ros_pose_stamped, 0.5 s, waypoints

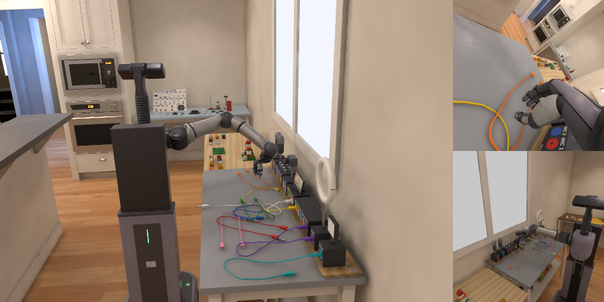R 125 -573 877, 7 1 -100, 91 41 7, 21, tips 13 22 104, 18 56 105, 3 56 105, -11 56 102. Base. Camera -1713 -326 1582, 96 -4 -29, -5 -100 -4
pose: {position: {x: 0.1246, y: -0.5729, z: 0.8773}, orientation: {x: 0.541, y: 0.840, z: 0.025, w: 0.027}}
gripper: {position: 0.0211}
thumb: {thumb_x: 0.0127, thumb_y: 0.0224, thumb_z: 0.1043}
index: {index_x: 0.0178, index_y: 0.0561, index_z: 0.1052}
middle: {middle_x: 0.0032, middle_y: 0.0561, middle_z: 0.1052}
ring: {ring_x: -0.0108, ring_y: 0.0564, ring_z: 0.1021}
base: {forward: 0.0000, left: 0.0000, turn_left: 0.000}

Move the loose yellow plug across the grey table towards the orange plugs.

pose: {position: {x: 0.0992, y: -0.5735, z: 0.8744}, orientation: {x: 0.788, y: 0.610, z: -0.012, w: 0.082}}
gripper: {position: 0.0214}
thumb: {thumb_x: 0.0126, thumb_y: 0.0220, thumb_z: 0.1045}
index: {index_x: 0.0172, index_y: 0.0567, index_z: 0.1057}
middle: {middle_x: 0.0032, middle_y: 0.0560, middle_z: 0.1052}
ring: {ring_x: -0.0110, ring_y: 0.0568, ring_z: 0.1022}
base: {forward: -0.0002, left: 0.0000, turn_left: 0.000}
